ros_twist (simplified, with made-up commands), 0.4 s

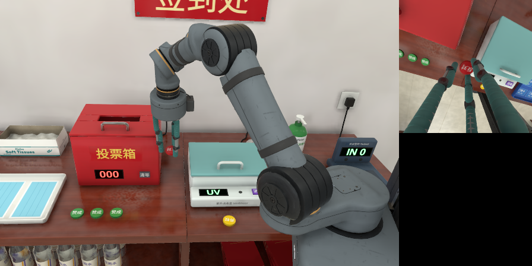R 525 -225 191, 1 -14 -99, -16 -98 14, 41. Camera 276 561 736, 17 -84 -51, -97 -23 5

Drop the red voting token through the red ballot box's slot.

twist: {linear: {x: 0.122, y: 0.011, z: 0.185}, angular: {x: -0.48, y: -0.13, z: 0.37}}
gripper: {position: 0.030}
